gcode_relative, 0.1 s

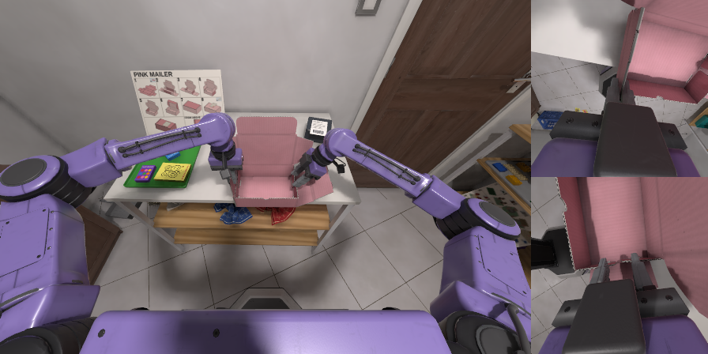R 529 -117 82, 3 48 -88, 100 3 5, 41. L 496 115 122, 0 -3 -100, 0 -100 3, 7. Base. Head 0 52. Camera 123 0 610, 62 0 -79, 0 -100 0

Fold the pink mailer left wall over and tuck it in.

T1 G91 G1 X0.0 Y0.0 Z0.0 A0.0 B0.0 C0.0 S42.8
T2 G91 G1 X0.4 Y-0.2 Z2.1 A-1.2 B-0.1 C-0.7 S20.7
